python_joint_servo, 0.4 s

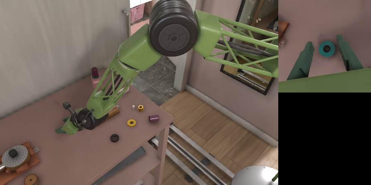R joints -9 69 82 -146 25 -21, 1164 111 877, 78 -12 -62, -15 -99 0, 53. Torso joints 816. Base. Camera 693 659 1689, 14 -71 -69, -98 -19 0
arm.servo_j([-0.152, 1.198, 1.428, -2.546, 0.433, -0.361])
arm.gripper.move(0.053)
torso.move(0.816)
base.move(0.000, 0.000, 0.000)

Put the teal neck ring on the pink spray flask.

arm.servo_j([-0.152, 1.216, 1.419, -2.558, 0.443, -0.347])
